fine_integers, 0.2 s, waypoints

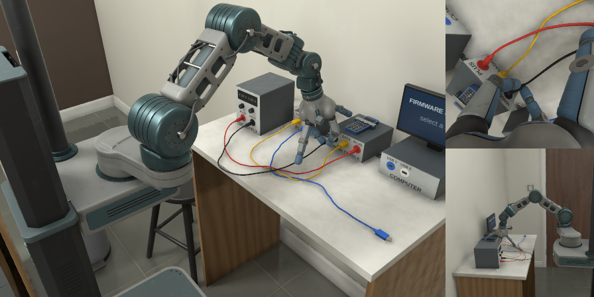R 626 -157 48, 26 -16 -95, -7 98 -19, 4, tips 0 -10 156, 127 0 135, 0 13 158, -123 0 138. Base. Camera -217 -859 701, 47 71 -53, 81 -58 -5
62578,-15733,4829,-1358,28699,-2604,390,0,-995,15607,12656,0,13543,0,1295,15829,-12319,0,13803,0,0,0

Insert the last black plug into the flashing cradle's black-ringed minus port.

64296,-15711,4843,-1348,28669,-2605,0,0,2238,13249,12648,0,13552,0,-3798,10632,-12447,0,13684,29,0,8
